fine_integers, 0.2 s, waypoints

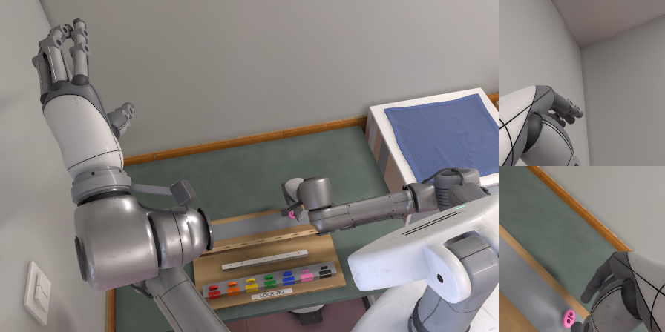R 598 -271 42, 0 0 -100, 94 -35 0, 16, tips 16 28 122, 17 73 124, 7 47 80, -11 43 71. L 504 146 852, 77 -62 -17, -35 -19 -92, 104, tips 9 10 133, 25 -112 135, 6 -113 135, -11 -113 131. Base. Camera -7 313 1235, 52 -39 -76, -66 -75 -8
59824,-27086,4241,-25771,-17926,-13,1590,1599,2811,12212,1750,7295,12375,667,4748,7956,-1057,4340,7117,50361,14604,85250,-12876,17585,-17782,10370,877,992,13309,2488,-11243,13486,650,-11261,13530,-1132,-11324,13129,0,0,0

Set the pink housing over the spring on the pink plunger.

59829,-26981,3703,-25728,-17981,-5,1585,1641,2847,12241,1796,7301,12373,657,4758,7932,-1059,4339,7126,50373,14602,85249,-12875,17586,-17781,10370,877,991,13309,2488,-11243,13486,649,-11261,13530,-1132,-11324,13129,2,0,-1
